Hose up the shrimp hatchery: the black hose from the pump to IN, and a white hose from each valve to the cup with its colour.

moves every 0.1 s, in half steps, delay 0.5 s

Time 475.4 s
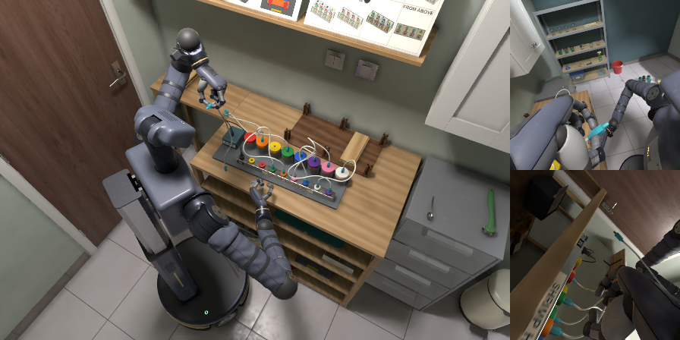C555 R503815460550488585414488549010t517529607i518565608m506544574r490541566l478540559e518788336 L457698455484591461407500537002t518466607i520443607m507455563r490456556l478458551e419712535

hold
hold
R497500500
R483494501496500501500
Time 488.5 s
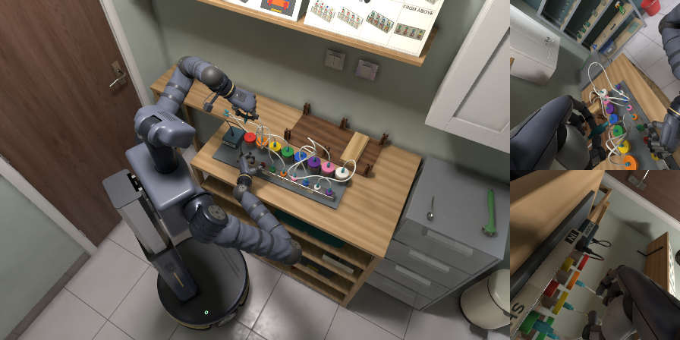C555 R494804482570516570430498571015t517526606i517568608m507543574r490540566l478539560e524794367 L485731476508597524405500533002t519466607i520443607m507455563r490456556l478458551e423719536

R538476426477478516500t501504498i501495498m500500499r500500499l500500499
R551470426477484519500t500499501i500500501m500500501r500500501l500500501
R560468431475492520500t500503499i500496499m500500499r500500499l500500499
R562460440475500520500t500498501i500502501m500500501r500500501l501500500
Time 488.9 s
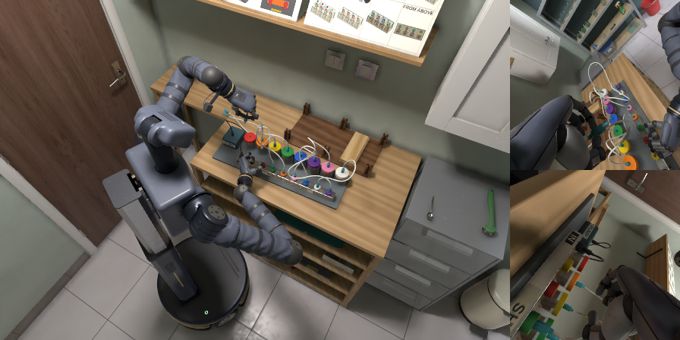C555 R494803480567519572427499568013t517527606i517566608m507543574r490540566l478539560e527787362 L485731477509597524405500533002t519466607i520443607m507455563r490456556l478458551e423719536

R562450450476512522500e489392445
R560446457476520522500l500500501e484400461 Le498500501
R561436461472530523500e485404471 L506510495503500500500
R565420463472542525500e481412479 L515528490506502501500
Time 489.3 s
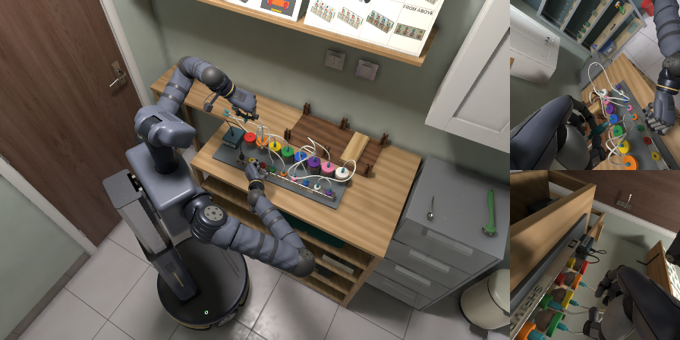C555 R502799465554538575419499559008t518530606i518563607m507543574r490540566l479539560e532762343 L485731476509597524406500533002t519466607i520443607m507455563r490456556l478458551e423719536

R559414465471550528500 L526548484508506501500
R553412470474554531500 L535566480514508499500
R550410473478556533500 L538576477519510498500
R547408470481556533500 L536584478522510495500t503490495i500508496e536518487
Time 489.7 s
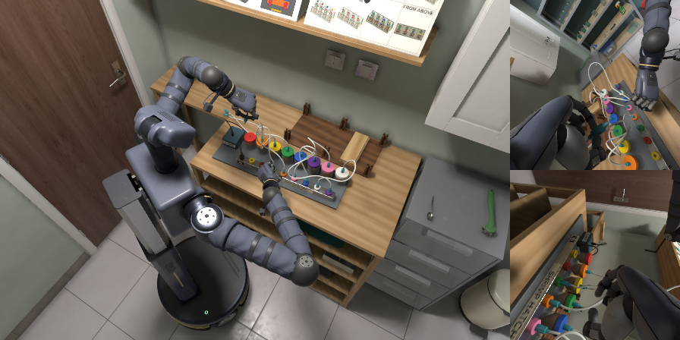C555 R515789453553558562425497566010t518529606i518565608m507543574r490540566l479539560e529740333 L485731476509597524405500533002t519466607i520443607m507455563r490456556l478458551e424719536

R544406465486554537500 L532586482525512490500t503488494i501510495
R541404459489552540500 L524590486528514487500t502486492i501511494
R539404456493550542500e487468500 L518594488533516484500t502485492i502513493
R538404454498550542500e485470494 L515596493538516480500t501487493i502512494
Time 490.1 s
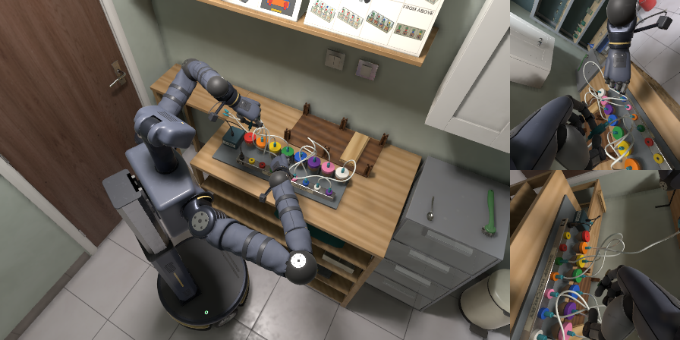C555 R527772445554579529454499589010t518529606i518565608m507543574r490540566l478539560e526727332 L491742473510594532407497536002t519466607i520443607m507455563r490456556l478458551e431723534

R535412454501546540500 L506596498538516477500t502486493i503513493
R529422456505538535500 L500592503539516471500t501484491i503514491
R522438464504530527500 L494592505540514470500t501485492i503513492
R516452472504522520500 L489592509540510467500t501490495i502509495m500500499l500500499
